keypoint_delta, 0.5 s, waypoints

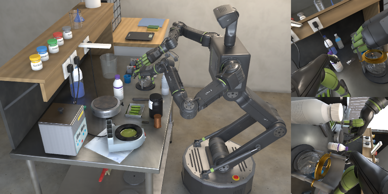R -32 913 1886, -70 61 37, -46 0 -89, 96, tips 16 -20 119, 21 113 119, 4 109 125, -12 103 123, -28 104 103. L -30 937 1722, -20 93 31, 93 28 -24, 96, tips 15 12 123, 23 -105 124, 6 -107 125, -10 -41 66, -21 -39 60. Base. Camera 1873, -1 52 85, 100 2 0

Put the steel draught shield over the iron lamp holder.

R500512499500499501500500501t495515503i498484505m499483502r502497501l500500500 L500500500t500501500i500500501m500500500r500500499l500500500 B500500500
